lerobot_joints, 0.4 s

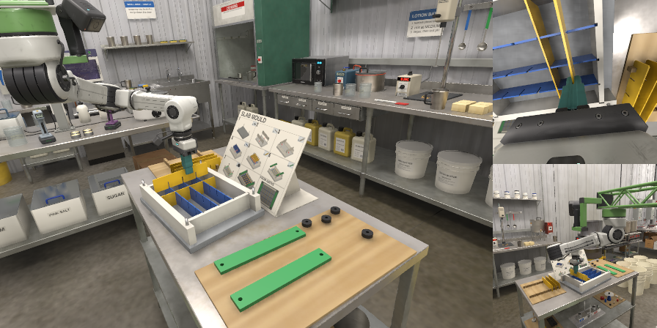R joints -67 76 103 116 -71 -85 -58, 680 42 111, 0 0 -100, -11 99 0, 2. Torso joints 526. Base. Camera 385 -888 526, 46 79 -39, 85 -53 -7
{"j1.pos": -67.4, "j2.pos": 75.6, "j3.pos": 103.3, "j4.pos": 116.4, "j5.pos": -71.3, "j6.pos": -85.1, "j7.pos": -58.1, "grip.pos": 2, "t1.pos": 526.3, "forward.pos": 0.0, "left.pos": 0.0, "turn_left.pos": 0.0}

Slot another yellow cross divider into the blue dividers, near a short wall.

{"j1.pos": -67.7, "j2.pos": 72.0, "j3.pos": 107.1, "j4.pos": 113.5, "j5.pos": -66.8, "j6.pos": -82.4, "j7.pos": -56.7, "grip.pos": 0, "t1.pos": 526.4, "forward.pos": 0.0, "left.pos": 0.0, "turn_left.pos": 0.0}
